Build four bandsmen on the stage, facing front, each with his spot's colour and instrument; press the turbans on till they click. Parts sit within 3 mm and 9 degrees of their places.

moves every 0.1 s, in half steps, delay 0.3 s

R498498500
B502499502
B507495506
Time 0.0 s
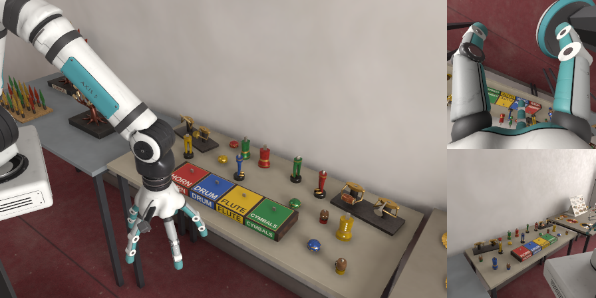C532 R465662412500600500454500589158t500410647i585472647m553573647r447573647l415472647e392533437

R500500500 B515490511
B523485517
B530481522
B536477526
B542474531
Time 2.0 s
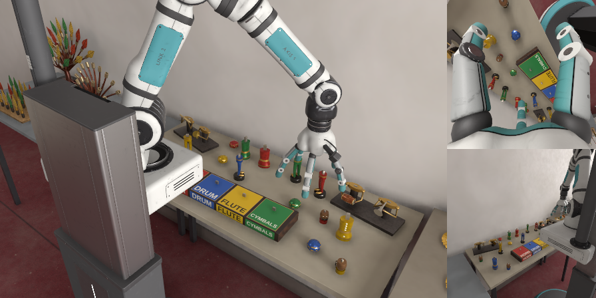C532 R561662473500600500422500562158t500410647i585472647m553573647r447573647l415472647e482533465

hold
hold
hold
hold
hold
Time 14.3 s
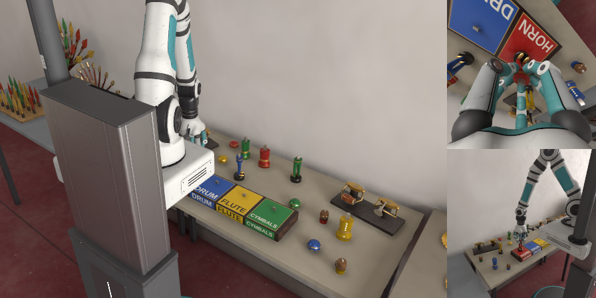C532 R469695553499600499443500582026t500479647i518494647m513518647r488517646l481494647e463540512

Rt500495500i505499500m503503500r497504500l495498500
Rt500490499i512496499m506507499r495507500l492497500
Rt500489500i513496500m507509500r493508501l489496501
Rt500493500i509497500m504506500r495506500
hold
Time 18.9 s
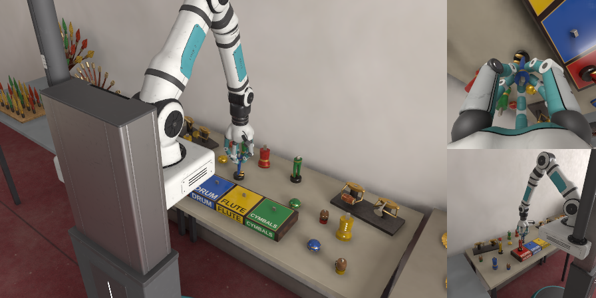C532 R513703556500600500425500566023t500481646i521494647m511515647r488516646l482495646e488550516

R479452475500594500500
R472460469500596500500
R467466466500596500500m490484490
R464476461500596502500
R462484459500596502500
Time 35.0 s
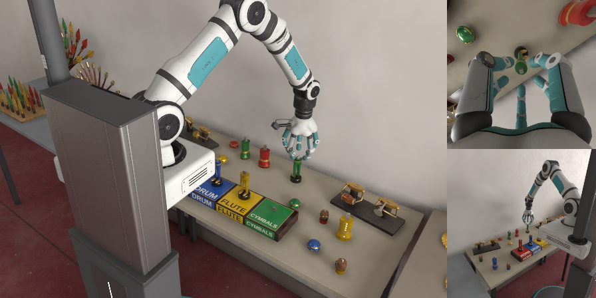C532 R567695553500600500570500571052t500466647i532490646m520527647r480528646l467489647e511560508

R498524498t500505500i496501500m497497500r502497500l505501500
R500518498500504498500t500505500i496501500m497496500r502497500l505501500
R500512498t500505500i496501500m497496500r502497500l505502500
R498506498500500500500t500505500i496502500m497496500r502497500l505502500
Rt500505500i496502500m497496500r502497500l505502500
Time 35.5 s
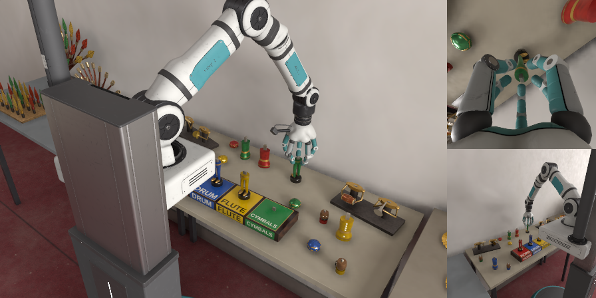C532 R567702552500600500575500567040t500473647i527491646m516522646r482524646l473491647e513564510

Rt500505500i496502500m497496500r502497500l505502500
Rt500499500i496501500m500499500r502497500l506502500
Rt500499499i495501500r503496500l506502499
Ri495501500m500500499r500501500l501500499
Rt500504499i497501499m497496498r502497499l505502498
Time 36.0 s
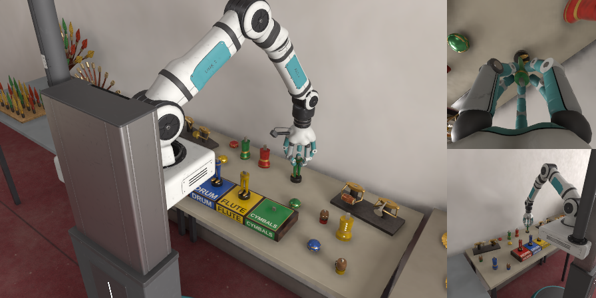C532 R567704552500600500575500566029t500480647i522493646m513518647r485520646l480494647e514565511

Rt500509497i490503494m492490494r506492495l512504494
Rt500510495i487504492m491487492r508488493l515505491
R498486498m491488493l515505492
R497470495500494500500t500508496i489504494
R490450479500474500500r507490494l514505492
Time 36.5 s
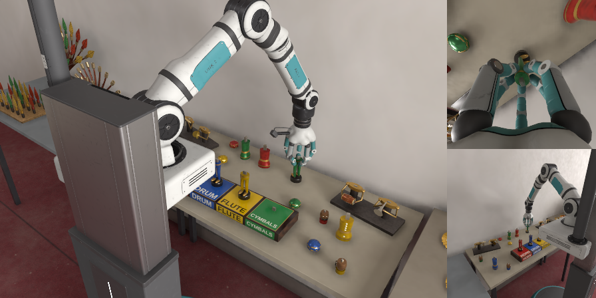C532 R567704552500600500575500566027t500480646i519494647m513517647r487519647l483494647e514565511

R482438461500450500500
R474442445500428500500t500510496i487504493m490487492r508488493l516505491
R466454433500416500500t500511495i485504492m489485491r509487492l517506490
R462464426500412500500t500512493i484505490m488484489r511485490l519507488
R460472421500410500500
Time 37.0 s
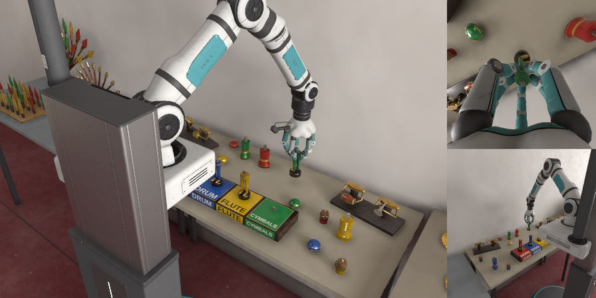C532 R564693547500600500554500584026t500481646i518494646m513517647r487519646l483494647e510557506

R461478419498410500500r511486491
R459484417498410502500t500512494i484505491
R459488419498410502500
R459490419500410500500
R459494419500410500500
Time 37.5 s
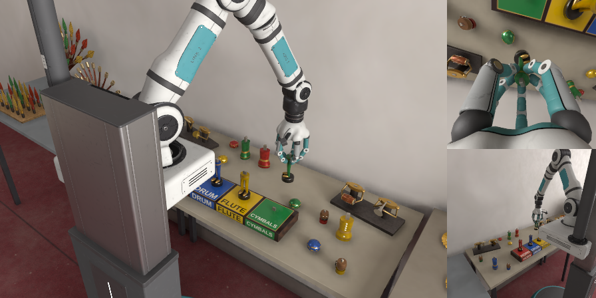C532 R554685526501600500473500596025t500481646i518494646m512517646r487519646l484495647e501543493

R460498421498416500500
R468510435498434500500
R475524449500456500500
R484528470500478500500
R494524490
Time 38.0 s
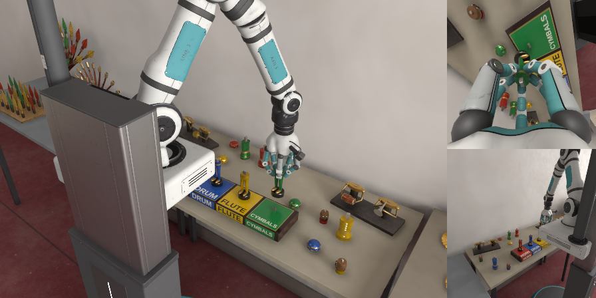C532 R543684504501600500411500546025t500481646i518494646m513517646r487519646l484495647e493536482

R498514498
hold
Ri485505492m487485490
hold
hold
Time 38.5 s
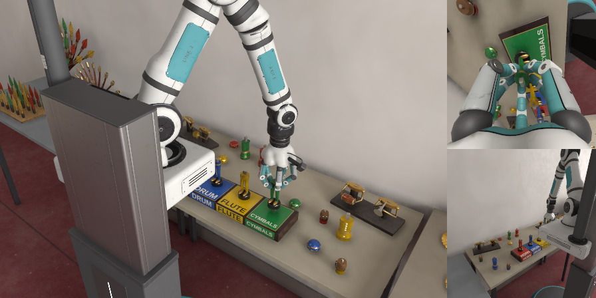C532 R540690499500600500405500533025t500481646i518494646m513517646r487519646l484495647e496537481

R500500500500502500500
R502504498
R502508498500502500500
R500510498
R498512500
R498512500
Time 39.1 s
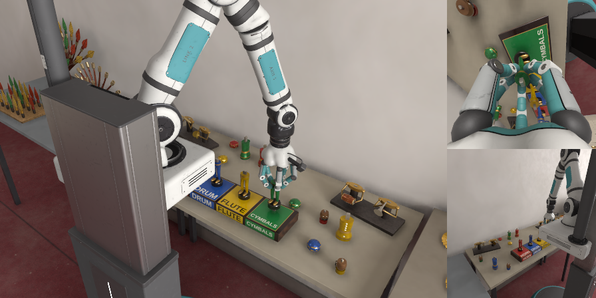C532 R540691499500600500406500533025t500481646i518494646m512517647r487519646l484495647e497537481

R500510498
R500508498i485504492m487484489
R498508498
R498506500
hold
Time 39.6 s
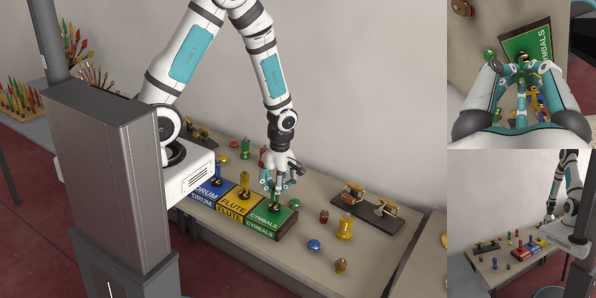C532 R541694499500600500406500534025t500481646i518494646m512517647r487519646l484495647e500539483

hold
Rt500510495i488504494m489487492r509489493l515506491
Rt500504498i495501498m496495497r503496498l506502497
Rt500499500i501500500m500501500r499500500l499500500
hold
Rt500499500m500501500r500501500
Ri501500500r500501500l499500500
Rt500498500i502499500m501502500r499502500l498499500
Rt500493500i507498500m504505500r496505500l492498500
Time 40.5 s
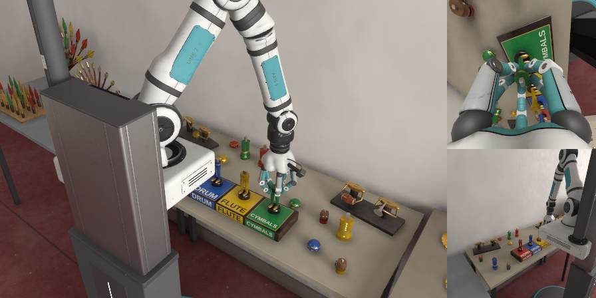C532 R541695499500600500406500534029t500479646i520494647m514518647r486520646l482494647e501540483

Rt500490500i510497500m506507499r494508500l488496499
Rt500489500i511496500m506509500r493509500l487496500
Rt500489500i511496500m506509500r492510500l488496500
Rt500492500i508497500r495506500l492497500
hold
Rr500500501
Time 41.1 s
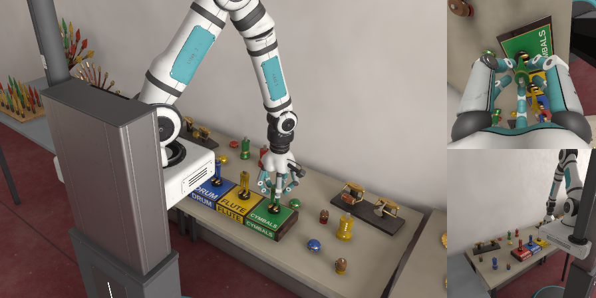C532 R540696499500600500406500534048t500469646i529491647m519525646r481527646l471491646e501540483

Rr501499500l499500500
R500488498
R500472498
R505448495500506500500
R519432490500514500500
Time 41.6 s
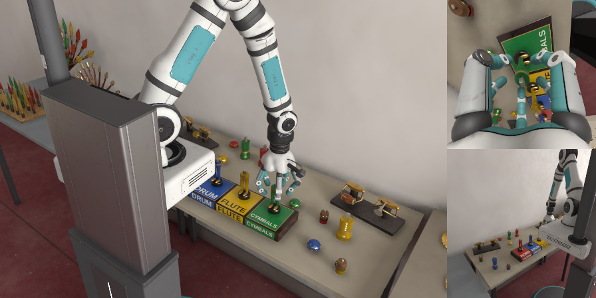C532 R541696499500600500406500534062t500461646i537488647m523531647r476533647l464488646e501540483

R550436477500530502500
R582452465500548502500
R602474458500558500500
R609494453500560500500
R611510453500560500500
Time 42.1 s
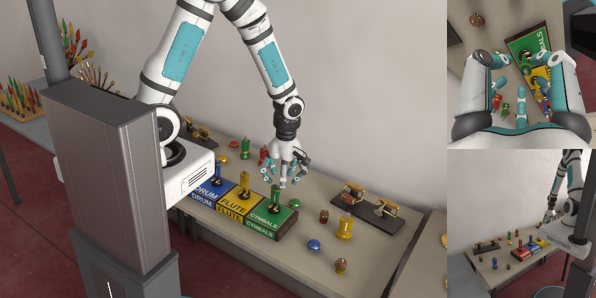C532 R544683497501600500409500542062t500461646i537488647m523531647r477532646l463488646e493535478

R609520453500560500500
R602534456500560500500
R595546460498558500500
R570556471498544498500
R543558481498530498500
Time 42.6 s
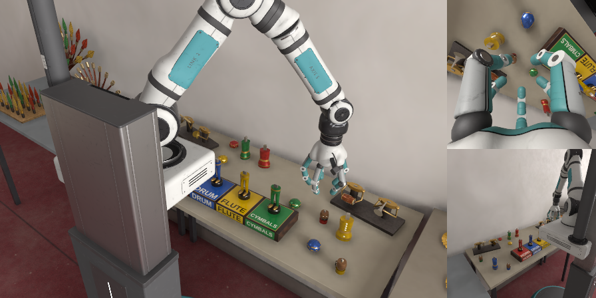C532 R576681484499600501450499587062t500461646i537488647m523531647r477532646l463488646e509543473

R521546490500516498500
R505530497
R498514500
hold
hold
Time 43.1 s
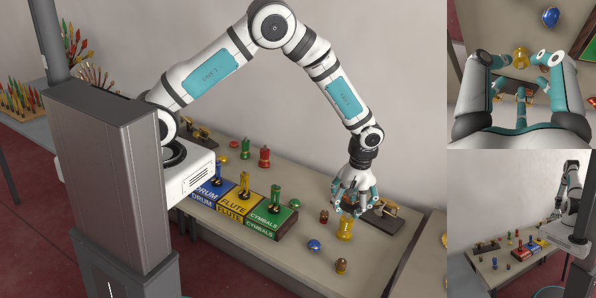C532 R594695477499600501485499599062t500461646i537488647m523531647r477532646l463488646e525558471

hold
hold
hold
R496498501
hold
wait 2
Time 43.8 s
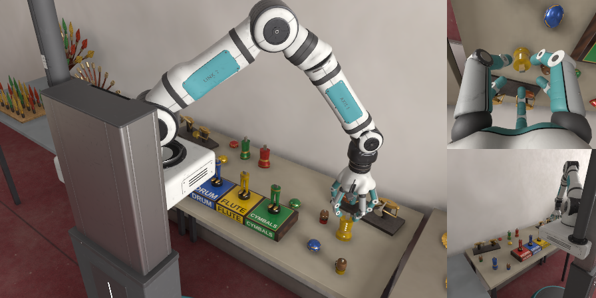C532 R594698477500600501485499599062t500461646i537488647m523531647r477532646l463488646e526559471

R498510498498490500500t500503500i497501500m498497500r501498500l503501500
R497524497498480500500t500504500i495502500m497496500r502496500l504502500
R496534499500476500500t500504500m497496500r502496500l504502500
R496536499500478500500t500504500i495502500m497496500r503496500l505501500
R496532499500484498500t500504500i495501500m497496500r503496500l505501500
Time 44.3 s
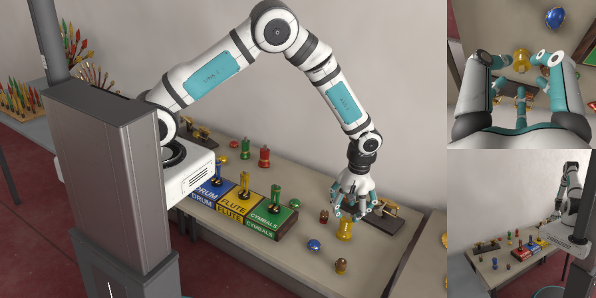C532 R594699477500600500479500598059t500463646i536488647m522530647r478531646l465488647e526560471

R498526500500490498500t500504500i495501500m497496500r503496500l505501500
R496518499t500504500i495501500m497496500r503496500l505502500
R498510500t500504500i495502500m497496500r503496500l505502500
Rt500504500i495502500m497496500r503496500l505502500
Rt500504500i495502500m497495500r503496500l505502500
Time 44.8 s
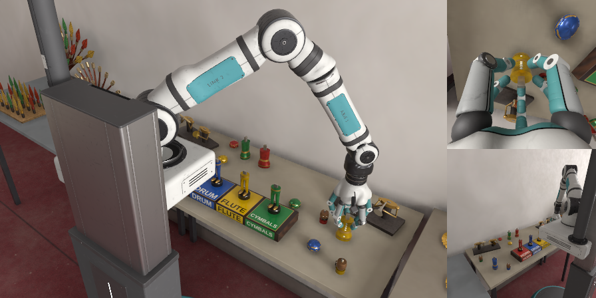C532 R593709477500600500465500594045t500469646i528491647m517524647r481525646l472491647e530565472

Rt500504500i495502500m499499500r503496500l500500499
Rt500504500i495502500r503496500l500500499
Rt500504500i500500499m500500499r503496500
Rt500502499i495502497m497495497r502497498l505502498
Rt500506497i489504494m492488494r506491494l512504495
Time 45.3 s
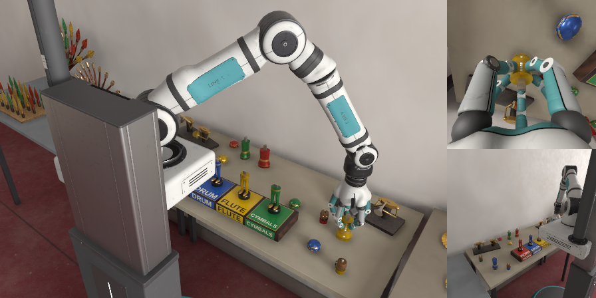C532 R593709477500600500465500594034t500475646i522493647m515521648r486520647l474492647e531566472

Rt500511494i482506491m489484491r510486491l518506492
Rt500510495i484505492m490486492r509488492l516505492
R498494500
R498482500
R496462501
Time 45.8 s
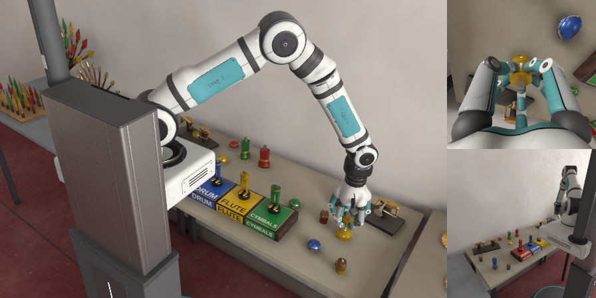C532 R593710477500600500465500594030t500477646i521493646m514520646r487518646l475492646e531566472

R487432505500502500500
R475408511500506500500t500510495i484506492m490485492r509487492l517506492
R456398521500512500500t500512494i482506490m489484491r510486491l518507491
R435398532500514500500
R417410541500514500500
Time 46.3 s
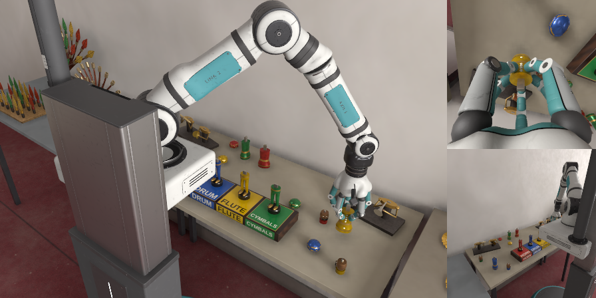C532 R592699478500600500466500594030t500477646i521493646m514520646r487518646l476492646e527561472

R405424546500514502500
R398438553500514502500
R393448554500516502500
R389460555502516502500
R387468556502514502500
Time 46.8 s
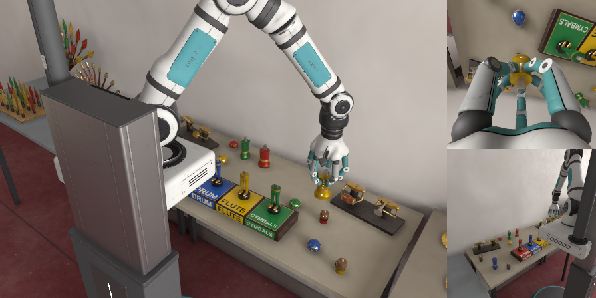C532 R571675488501600499479501598030t500477646i520493646m514520646r487518646l475492646e504540474

R386476558500514500500
R386484558500516500500
R387490556502514502500
R391498553502512502500
R410512545502510502500
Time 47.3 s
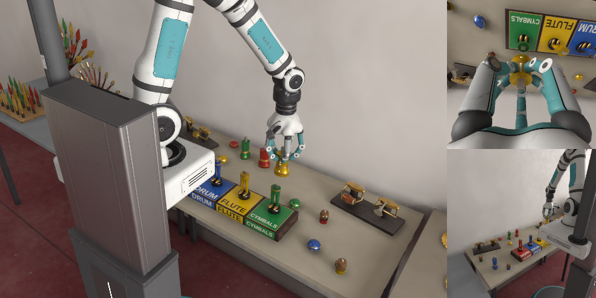C532 R540665504501600499493501600030t500477646i520493646m514520646r487518646l475492646e479529475

R435524534
R465528519502502502500
R488526506
R498514500
R500504498
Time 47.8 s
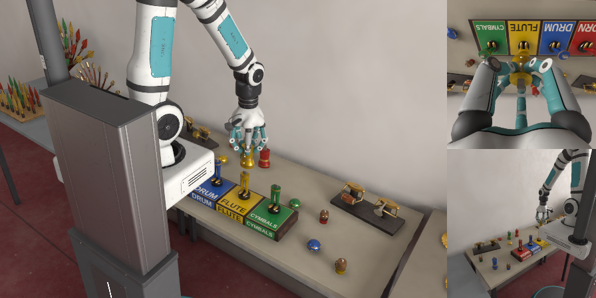C532 R516668516501600499502501600030t500477646i520493646m514519646r487518646l475492646e467527474

hold
Ri483507491m490484491r509485491l519506491
hold
hold
R502498498
R502500498
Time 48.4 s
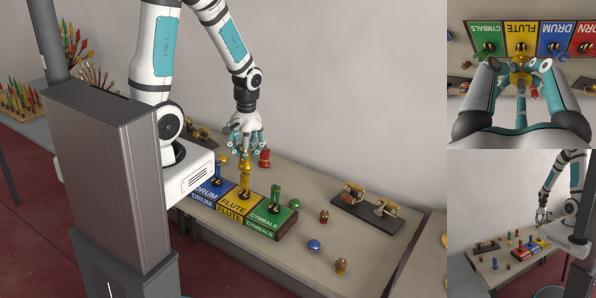C532 R516671517500600500502500600030t500477646i520493646m514519646r487518646l476492646e469527476

R502500498
hold
hold
hold
R498500500500498500500
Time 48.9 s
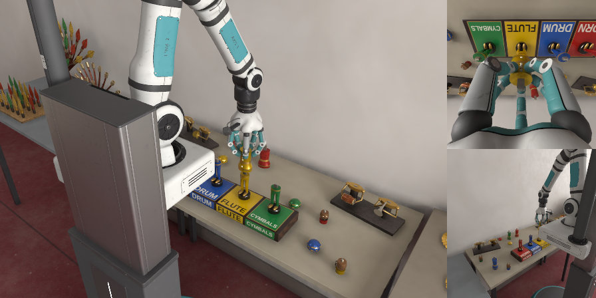C532 R516671517500600500502500600030t500477646i521493646m514519646r487518646l476492646e470527477

R498502500498496500500
R500506500
R500510498500498500500
R500512498
R500514498
R500512498
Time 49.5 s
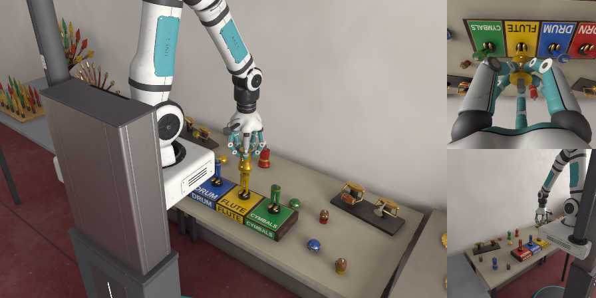C532 R516672517500600499500501600030t500477646i521493646m514520646r487518646l476492646e471528478

R500510498
R500508498
R500506498
hold
R498500498
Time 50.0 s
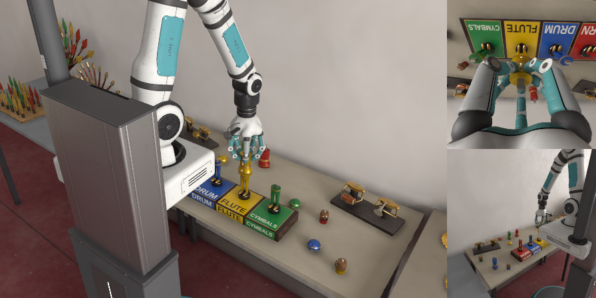C532 R516676517500600499500501600030t500477646i521493646m514519646r487518646l476492646e473529480

hold
hold
Rt500509495i487504493m493488494r507489493l514505493
Rt500503498i495502498m498496498r503496498l505502498
Rt500499500i501500500m500501500r500501500l499500500
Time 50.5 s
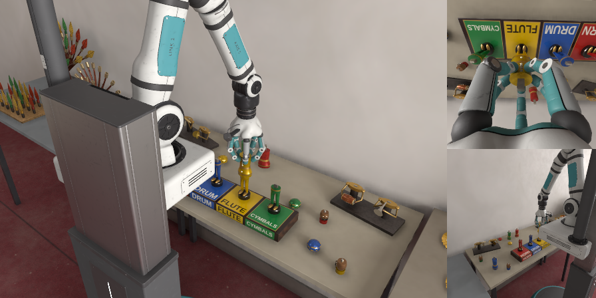C532 R516677517500600499500501600030t500477646i521493646m514520647r487518646l475492646e474529481

hold
Rt500499500m501500500r499500500
Ri501500500m501500500r499500500l500500499
Rt500497500i503499500m502502500r498502500l498499500
R500500498t500493500i509497500m504506500r495507500l494498500
Rt500490501i511496500m506508500r494509500l490497500
Rt500489500i512496500m506508500r493510500l490497500
Rt500493500l494498500
hold
R500496498
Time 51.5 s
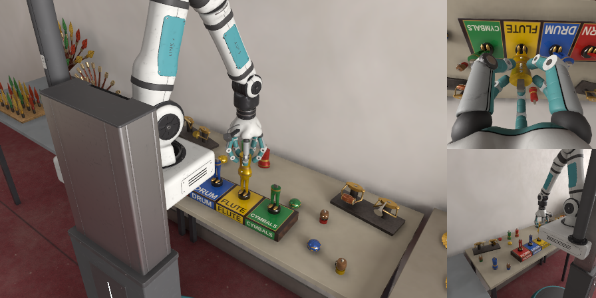C532 R516677517500600499500501600047t500468646i529490647m519526647r481525646l468490647e474529481

R500486498r500501500
R500470498
R500446500500502500500
R503430505500506500500
R509438525500516500500
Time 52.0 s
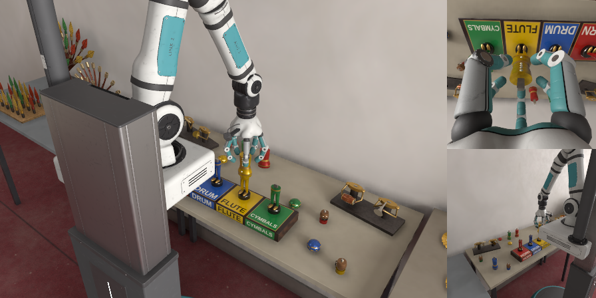C532 R516676517500600499500501600061t500461646i537488647m522531647r477531646l463488647e473529480

R518456547500532502500
R530478575500550502500
R540498595500564500500
R542512606502572500500
R541520608502574498500
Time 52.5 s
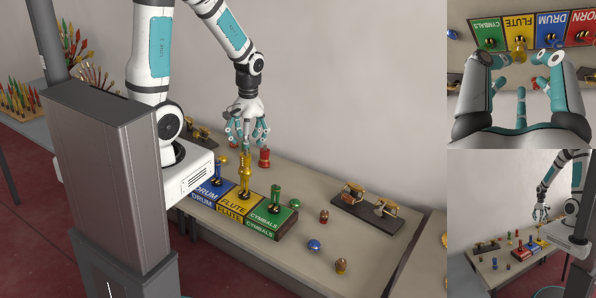C532 R518661523500600499514501599061t500461646i537488647m523531647r477532646l463488647e466527474

R542530606502576498500
R541542602502576498500
R538556595502576498500
R534568586502576498500
R529580572504574499500
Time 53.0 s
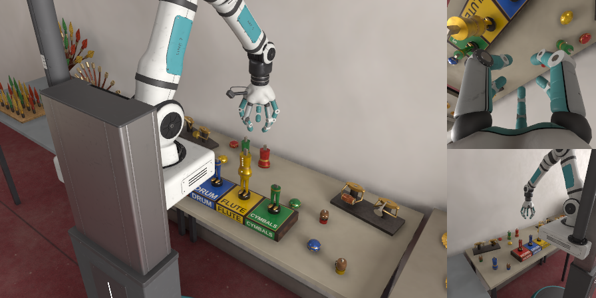C532 R529665552500600499573501569061t500461646i537488647m523531647r477532646l463488647e480534494

R522588556504570499500
R515584534502552498500
R507572514502532498500
R503550503502514498500
R500530498502504500500
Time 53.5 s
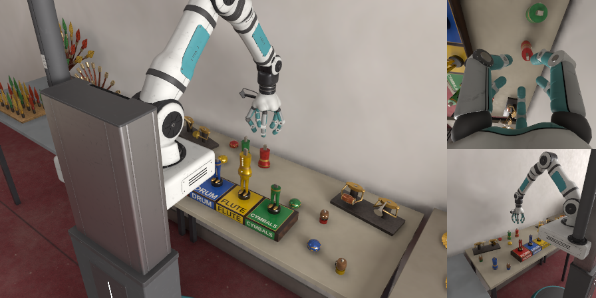C532 R538685574500600500600500505061t500461646i537488647m523531647r477532646l463488647e494551515

R500514498
hold
hold
hold
hold
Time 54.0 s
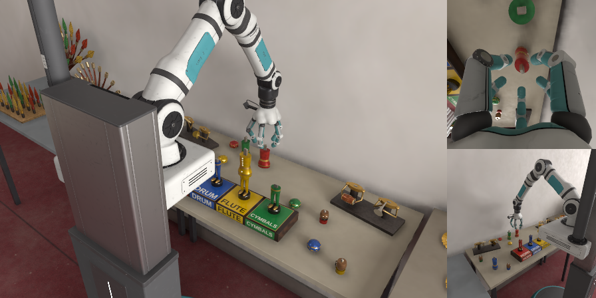C532 R539697577500600500599500490061t500461646i537488647m523531647r477532646l463488647e498559521

R500512498500496500500t500501500i498501500m499498500r501499500l502501500
R501526496500494498500t500504500i495502500m497495500r503496500l505502500
R499534496500492498500t500504500
R498536498500492500500t500504500i495502500m496495500r503496500l505502500
R500534498t500504500i495502500m496495500r503496500l505501500
R500528498500498500500t500504500i495502500m496495500r503496500l505501500
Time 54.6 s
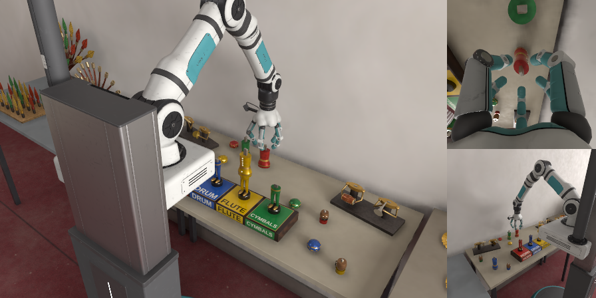C532 R539700577500600500600500492058t500463646i535488647m522529647r478530646l464488647e499561522

R500518498t500504500i495502500m496495500r503496500l505501500
R500508498t500504500i495502500m496495500r503496500l505502500
Rt500504500i495501500m496495499r503496500l505502500
Rt500504500i494501500m496495499r503496500l505502500
Rt500504500i494502500m496495500r503496500l505502500
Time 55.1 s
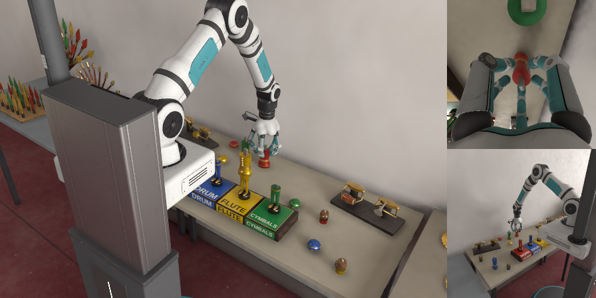C532 R539709577500600500600500496043t500469646i528491647m516522647r482524646l472490647e501566525

Rt500499500i494502500m500499500r500500499l505502500
Rt500502499i496501498m497496498r502497498l504501498
Rt500508496i490503494m493491493r507491495l510503494
Rt500513494i484505490m489485490r511485492l517505490
Rt500514494i482506490m488484489r511484491l519506490
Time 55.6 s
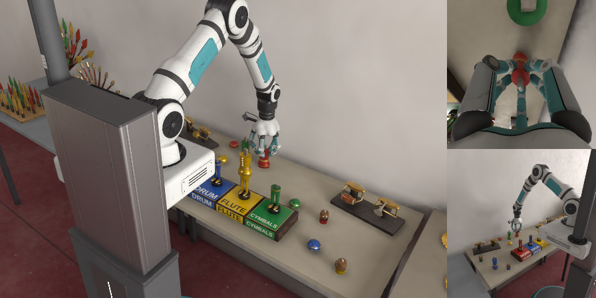C532 R539709577500600500600500496035t500473647i522493648m513518648r485521647l477492648e501567525

hold
Ri483505491
R498484498500498500500
R498466498500494500500
R493438494500476500500
R485416493500452500500
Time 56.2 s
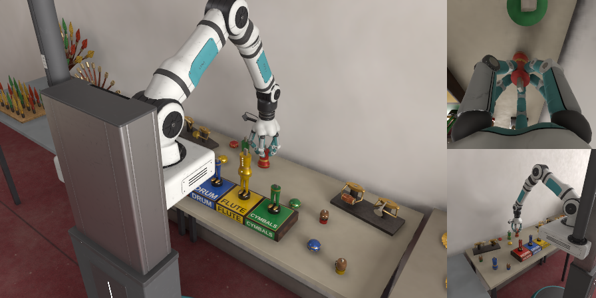C532 R539709577500600500600500496031t500474646i521493646m512517646r486520646l478493646e501567525

R472408488500430500500
R458412484500414500500
R445420479500408500500
R435430477498406502500
R430438474498406502500
